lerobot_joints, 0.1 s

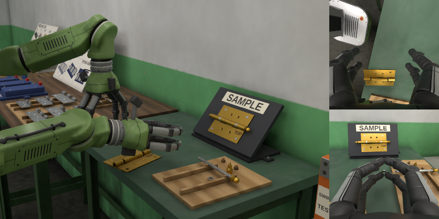R joints -20 -45 44 90 108 31 -34, 530 -145 78, 97 -8 -22, -8 -100 4, 0, tips 18 -5 146, 18 8 146, -18 9 146, -18 -9 146. L joints -20 -31 88 52 126 140 -18, 431 70 71, 0 0 -100, 96 28 0, 104, tips 18 60 147, 18 -60 147, -18 -60 147, -18 60 147. Torso joints 727. Base. Camera 25 -913 415, 50 82 -28, 85 -53 0
{"right_j1.pos": -19.7, "right_j2.pos": -44.9, "right_j3.pos": 43.5, "right_j4.pos": 90.3, "right_j5.pos": 108.4, "right_j6.pos": 31.2, "right_j7.pos": -33.9, "right_grip.pos": 0, "right_thumb_x.pos": 18.4, "right_thumb_y.pos": -5.2, "right_thumb_z.pos": 146.3, "right_index_x.pos": 18.4, "right_index_y.pos": 7.8, "right_index_z.pos": 145.8, "right_middle_x.pos": -18.4, "right_middle_y.pos": 8.5, "right_middle_z.pos": 145.6, "right_ring_x.pos": -18.4, "right_ring_y.pos": -9.3, "right_ring_z.pos": 145.6, "left_j1.pos": -20.0, "left_j2.pos": -31.4, "left_j3.pos": 88.3, "left_j4.pos": 51.9, "left_j5.pos": 125.9, "left_j6.pos": 140.0, "left_j7.pos": -17.7, "left_grip.pos": 83, "left_thumb_x.pos": 18.4, "left_thumb_y.pos": 60.0, "left_thumb_z.pos": 147.2, "left_index_x.pos": 18.4, "left_index_y.pos": -60.3, "left_index_z.pos": 146.8, "left_middle_x.pos": -18.4, "left_middle_y.pos": -59.8, "left_middle_z.pos": 147.1, "left_ring_x.pos": -18.4, "left_ring_y.pos": 59.9, "left_ring_z.pos": 147.0, "t1.pos": 727.4, "forward.pos": 0.0, "left.pos": 0.0, "turn_left.pos": 0.0}

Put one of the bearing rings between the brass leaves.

{"right_j1.pos": -19.6, "right_j2.pos": -38.6, "right_j3.pos": 25.1, "right_j4.pos": 98.6, "right_j5.pos": 89.7, "right_j6.pos": 17.5, "right_j7.pos": -9.1, "right_grip.pos": 0, "right_thumb_x.pos": 18.4, "right_thumb_y.pos": -2.2, "right_thumb_z.pos": 145.1, "right_index_x.pos": 18.4, "right_index_y.pos": 4.0, "right_index_z.pos": 144.2, "right_middle_x.pos": -18.4, "right_middle_y.pos": 5.7, "right_middle_z.pos": 144.6, "right_ring_x.pos": -18.4, "right_ring_y.pos": -6.4, "right_ring_z.pos": 144.6, "left_j1.pos": -20.0, "left_j2.pos": -31.5, "left_j3.pos": 88.3, "left_j4.pos": 52.0, "left_j5.pos": 125.9, "left_j6.pos": 139.9, "left_j7.pos": -17.6, "left_grip.pos": 83, "left_thumb_x.pos": 18.4, "left_thumb_y.pos": 60.1, "left_thumb_z.pos": 147.1, "left_index_x.pos": 18.4, "left_index_y.pos": -60.5, "left_index_z.pos": 147.1, "left_middle_x.pos": -18.4, "left_middle_y.pos": -60.1, "left_middle_z.pos": 147.1, "left_ring_x.pos": -18.4, "left_ring_y.pos": 60.2, "left_ring_z.pos": 147.0, "t1.pos": 727.4, "forward.pos": -0.2, "left.pos": 0.1, "turn_left.pos": 0.0}
